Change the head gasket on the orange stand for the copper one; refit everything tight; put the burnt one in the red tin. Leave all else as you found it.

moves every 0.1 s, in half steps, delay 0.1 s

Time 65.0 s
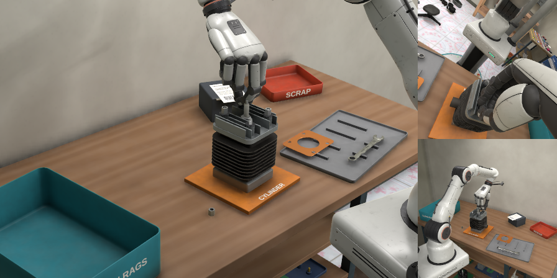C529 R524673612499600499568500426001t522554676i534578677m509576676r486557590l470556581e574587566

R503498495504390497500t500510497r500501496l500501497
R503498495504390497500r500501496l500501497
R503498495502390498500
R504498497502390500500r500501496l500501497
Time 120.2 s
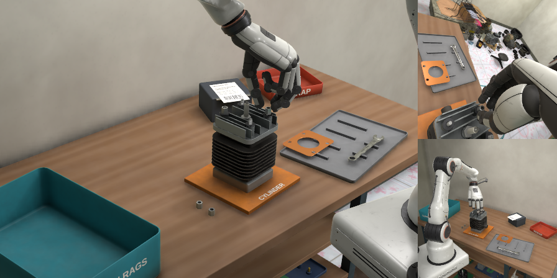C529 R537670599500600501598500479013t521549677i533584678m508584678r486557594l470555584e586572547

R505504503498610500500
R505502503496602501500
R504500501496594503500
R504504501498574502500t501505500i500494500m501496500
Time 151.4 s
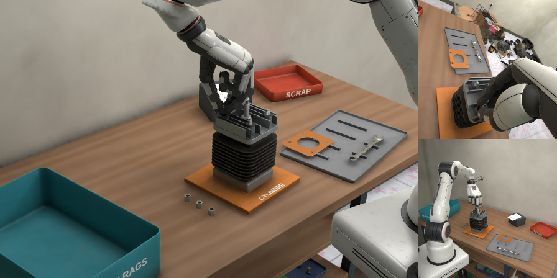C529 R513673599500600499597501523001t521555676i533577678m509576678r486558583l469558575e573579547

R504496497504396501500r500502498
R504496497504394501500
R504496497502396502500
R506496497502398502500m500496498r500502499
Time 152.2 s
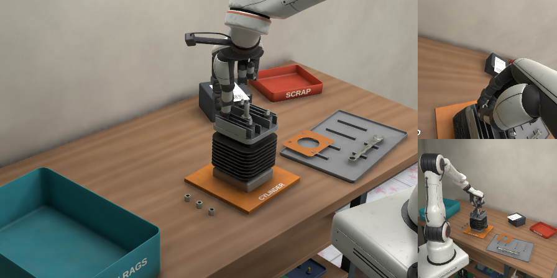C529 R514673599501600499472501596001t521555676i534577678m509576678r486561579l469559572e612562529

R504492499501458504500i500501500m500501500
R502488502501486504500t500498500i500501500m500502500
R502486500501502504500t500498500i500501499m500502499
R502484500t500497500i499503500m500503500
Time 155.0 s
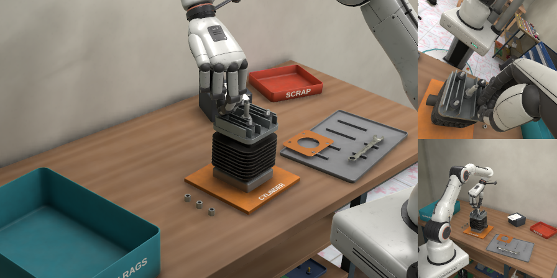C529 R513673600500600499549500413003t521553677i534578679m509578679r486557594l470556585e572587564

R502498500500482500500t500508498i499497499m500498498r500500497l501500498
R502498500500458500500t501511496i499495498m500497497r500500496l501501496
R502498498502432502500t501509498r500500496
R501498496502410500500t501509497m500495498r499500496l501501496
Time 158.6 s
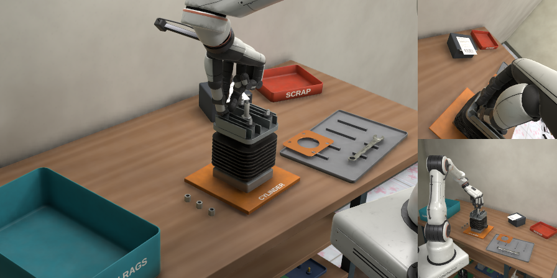C529 R513673599499600500551500586003t522555677i534579679m509580678r486557594l470556585e591567536

R504496499500442500500r500500496
R504494499500420502500i499496499r500500496l501501496
R504494499500406502500t501509497i499495498r500500496l501501497
R504492499502412502500t501510497m499495498r500500496l501501497
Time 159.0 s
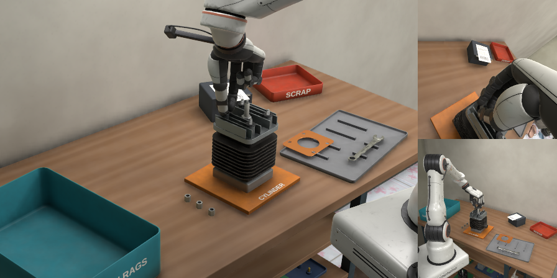C529 R514673599500600499507501600002t522555676i534578678m509578678r486557589l470557580e606563531

R504492499503424504500r500501496l500501497
R504494499501432504500r500501496l500501497
R504496501501442504500i498495499m500495498r499501496l500501497
R505494503501454504500
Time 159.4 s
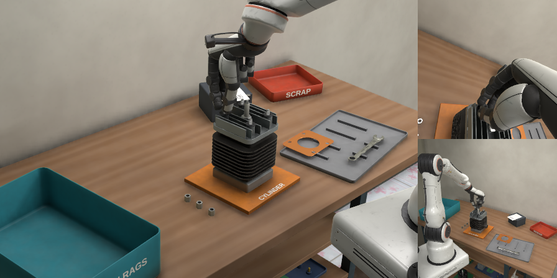C529 R514672598501600499452501588001t521556676i534578677m508578678r486558584l470558576e616562528

R504496501500464502500r499501497l500501497
R502496502500466502500
R503496504500474502500
Ri499494498r500502499l500500499
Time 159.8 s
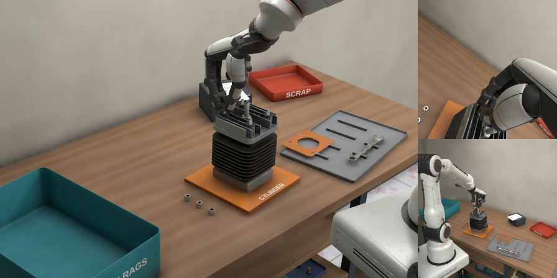C529 R514672598500600500431500572001t521556676i533578678m509577678r486558581l469559573e618562527

hold
Rt501508497i499495498m500496498r500502499
Rt501506498i499496498m500497498
R502496500
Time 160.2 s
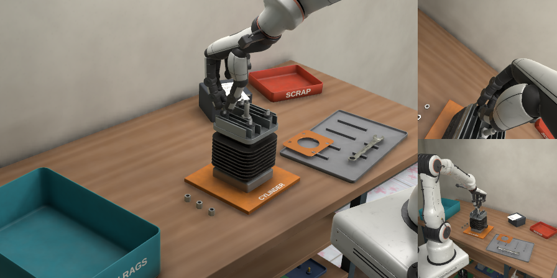C529 R514672599500600500427500569001t522555676i534578678m509577678r486560580l469559572e618562527

R502490500m500497499
R502488500
hold
hold
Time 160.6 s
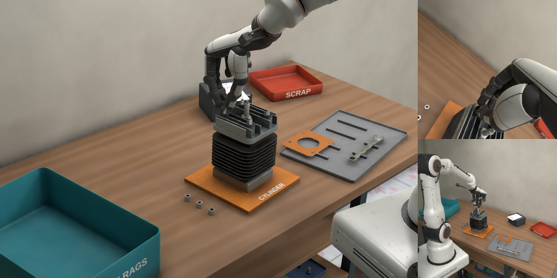C529 R514670599500600500427500569001t522555676i534578678m509577678r486561580l469559572e619562526

hold
R502496500
R502492500
R502484498500504500500
R499476496500510500500
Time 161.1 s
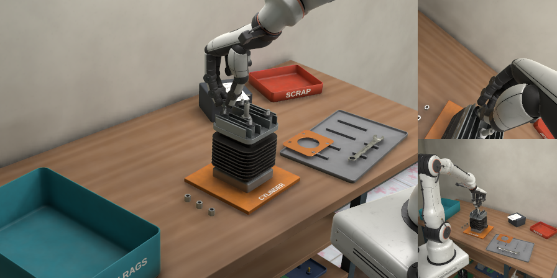C529 R514669599500600500428500569001t522555676i534578678m509577678r486561580l469559572e619562526

R492472491500518500500
R484472487500526500500t501508498
R470478479498532500500t501509497i499495498m500496498
R457484475500536498500t501510497
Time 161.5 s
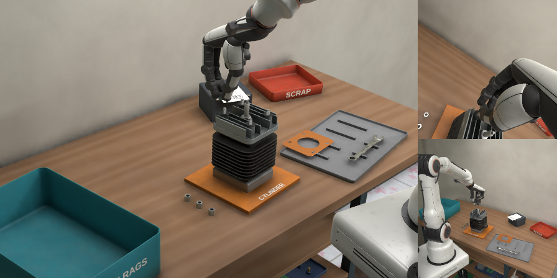C529 R511664597499600500439500580001t522555676i534578678m509577678r486561580l469559572e620562526

R448492470500536498500m500495498
R442496467500536500500
R442500467500536500500
R444502469500536500500
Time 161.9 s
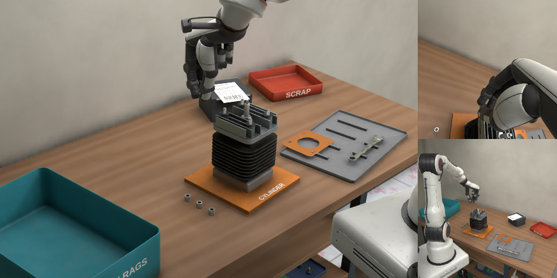C529 R500662590499600500464500593000t522556676i534578678m509576678r486561580l469559572e611562529

R450508470498536500500
R459518474498536498500
R471530483500536498500
R480544489500536500500
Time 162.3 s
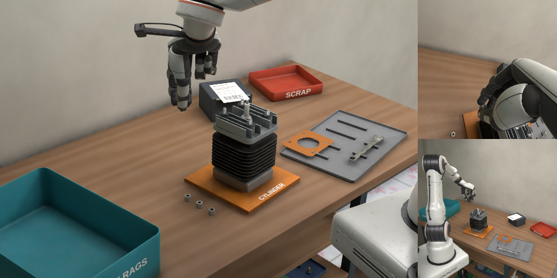C529 R488666584500600500495500600000t522556676i534578678m509576677r486561580l469559572e591567531

R491554495498534500500
R498562498498534500500i498493498m500497498
R502566500500536500500
R502566500500536500500
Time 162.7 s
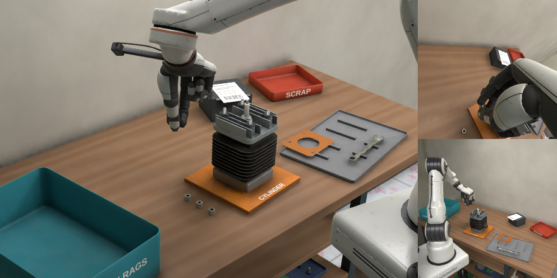C529 R487679583500600500522500597000t522556676i534578678m509576677r486561580l469559572e578573533

R500564500498536500500
R502564500498536500500
R502566500500536500500
R500566500500536500500
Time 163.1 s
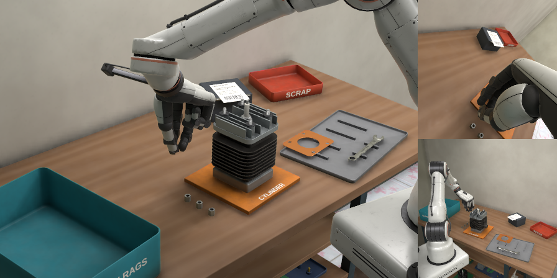C529 R487693583499600500548500588000t522556676i534578678m509576677r486561580l469559572e566581535

R500566500500536500500
R502564502498536500500
R502560502498532500500
R502556502500530500500
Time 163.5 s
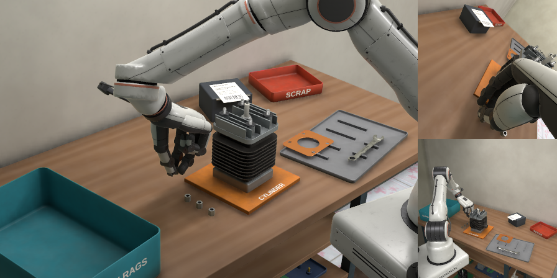C529 R487706583500600500568500573000t522556676i534578678m509576677r486561580l469559572e557589538

R502546500500522500500
R502538500498516500500
R502526498
R502516500500502502500
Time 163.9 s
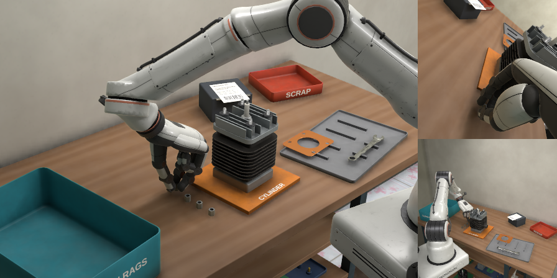C529 R487716584500600499579500562000t522556676i534578678m509576677r486561580l469559572e550598540

R502508500t501507498m500499500
R502504500t501505498i498494498
hold
hold
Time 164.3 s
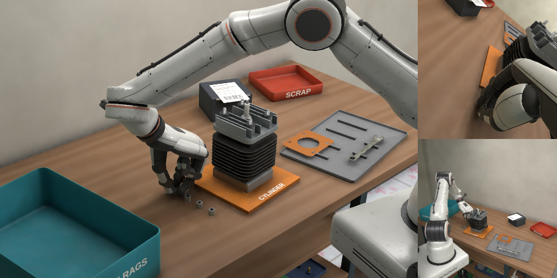C529 R486719584499600500579501562001t522555676i534578678m509577678r486561580l469559572e549599541

R502498500
hold
Rt500505499i499496499
Rt500502500i500499500m500499500
Rt500499500i500501500m500501500
Rm500502500
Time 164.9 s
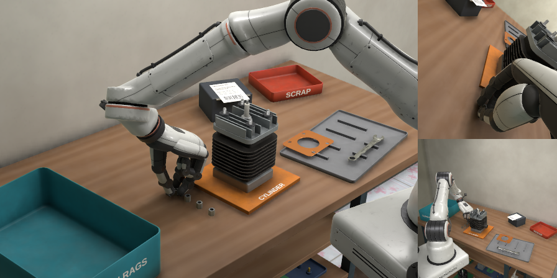C529 R486719584499600500579501562001t522555676i534579678m509577678r486561580l469559572e549599541

Rt500498500i500502500m500503500
Rt500497500m500503500
Rt500498500i500502500
Ri499501499
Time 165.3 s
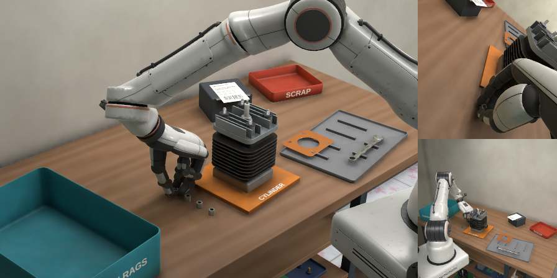C529 R486719584499600500579501562006t522552676i535581678m509580678r486561580l469559572e549599541

Ri499501499m500502500r500499502l500499502
R504494499m500502500r500498506l501496504
R504490499t500497500i500503500m500505500r500498505l501497507
R502482500t500491501i500509501m500509501r500498509l501499505
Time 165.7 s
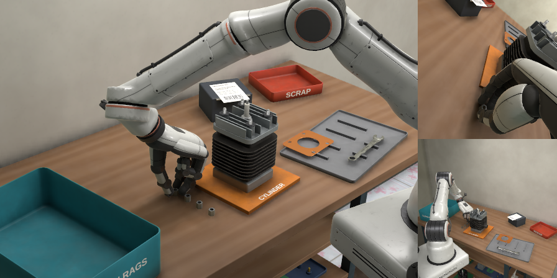C529 R486718584499600500579501562008t522552676i534582677m509582678r486559583l469556575e550599541

R502474498t500485501i500514501m500514501l501500503
R502464500t500482500i500517500m500517500r500499506l500501504
R504456499500498500500t500482500i500517500m500518500l500501504
R504446499t500482500i500517500m500518500r500500503l500500502
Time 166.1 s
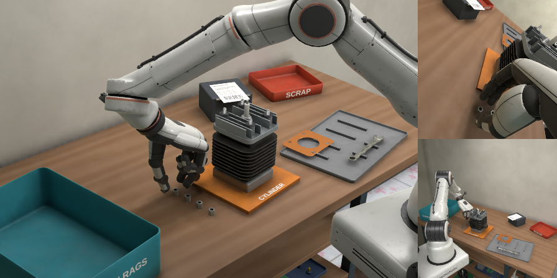C529 R486713583499600500579501562036t522538677i534595678m509595678r486557591l469556580e551597540

R504438499500498500500t500482500i500517500m500517500l501500502
R502434500500496500500t500482500i500518500m500517500
R502432500t500482500i500518500m500517500l501499502
R502432500500498498500t500482500i500518500m500518500
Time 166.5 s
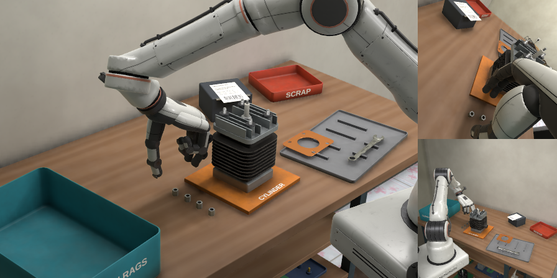C529 R486701584499600500577501564080t521516677i534617678m509618678r486557594l470556583e556591539

R502430500500496498500t500482500i500515500m500518500
R502430500500496500500t500486500i500512500m500513500
R504430499500496500500i500507500
R504428499
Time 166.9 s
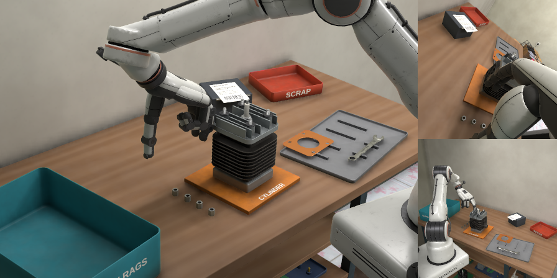C529 R486684584499600499575501566127t521492677i534640678m509641678r486557594l470556584e562585538

R504430499500496500500
R508436501
R515444504502496500500
R522454509
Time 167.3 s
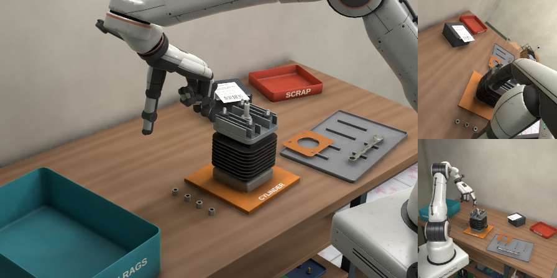C529 R487671584499600499574501567130t521490677i534642678m509642678r486557594l470556584e565582537

R530462511500496498500
R541470513
R547478516500496500500
R556488521500496500500
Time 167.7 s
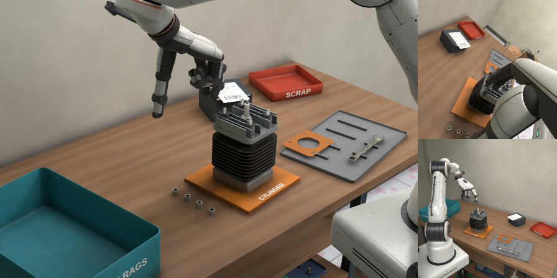C529 R493663586500600499572501570130t521490677i534642678m509642678r486557594l470556584e572577537

R561494524500496500500
R565498526
R565498524502498500500
R565498524502496498500
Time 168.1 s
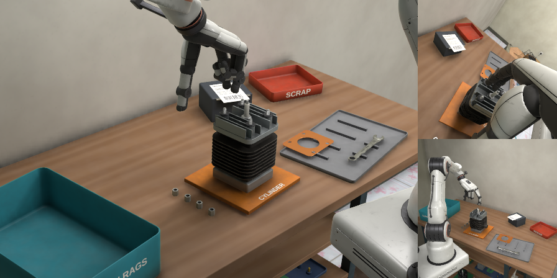C529 R505662591499600499570502572130t521490677i534642678m509642678r486557594l470556584e583571536

R564498522
R556498521500498498500
R548498518502498500500
R541498513502498500500
